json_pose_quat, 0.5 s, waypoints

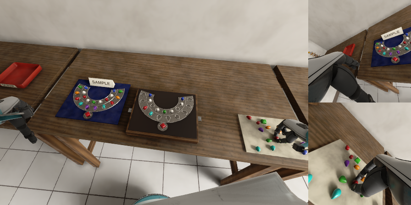R 262 -565 21, 1 -1 -100, 94 -34 1, 3, tips 15 33 124, 16 59 126, 7 44 72. L 412 302 199, 2 1 -100, -94 -34 -2, 96, tips 15 12 123, 21 -106 124, 4 -106 125. Base. Head -12 53. Camera 121 -15 593, 59 -13 -80, -21 -98 0
{"right": {"position": [0.262, -0.565, 0.021], "rotation": [0.007, 0.819, 0.574, 0.001], "gripper": 0.003, "thumb": [0.015, 0.033, 0.124], "index": [0.016, 0.059, 0.126], "middle": [0.007, 0.044, 0.072]}, "left": {"position": [0.412, 0.302, 0.199], "rotation": [0.008, -0.818, 0.575, -0.004], "gripper": 0.096, "thumb": [0.015, 0.012, 0.123], "index": [0.021, -0.106, 0.124], "middle": [0.004, -0.106, 0.125]}, "base": [0.000, 0.000, 0.000], "head": [-0.211, 0.925]}

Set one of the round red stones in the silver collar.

{"right": {"position": [0.263, -0.564, 0.041], "rotation": [0.008, 0.817, 0.576, 0.001], "gripper": 0.000, "thumb": [0.015, 0.035, 0.124], "index": [0.016, 0.057, 0.125]}}
